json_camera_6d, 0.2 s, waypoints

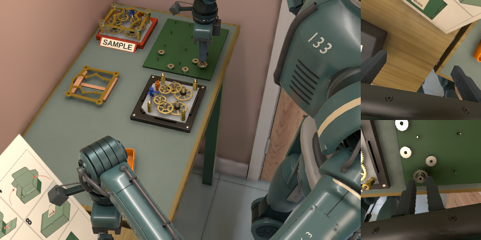R 65 -189 1370, 0 69 72, 13 -72 69, 18. L -124 204 903, -1 68 73, 3 -73 68, 110. Base. Camera 940, 1 -68 -73
{"right": {"position": [0.065, -0.189, 1.370], "rotation": [-0.992, -0.092, 0.089, 0.128, -0.715, 0.687], "gripper": 0.018}, "left": {"position": [-0.124, 0.204, 0.903], "rotation": [-1.000, -0.031, 0.008, 0.028, -0.733, 0.679], "gripper": 0.110}, "base": [0.000, 0.000, 0.000]}

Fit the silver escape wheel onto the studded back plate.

{"right": {"position": [0.065, -0.175, 1.384], "rotation": [-0.990, -0.100, 0.098, 0.140, -0.715, 0.684], "gripper": 0.018}, "left": {"position": [-0.124, 0.204, 0.903], "rotation": [-1.000, -0.030, 0.008, 0.028, -0.733, 0.679], "gripper": 0.110}, "base": [0.001, 0.000, 0.000]}
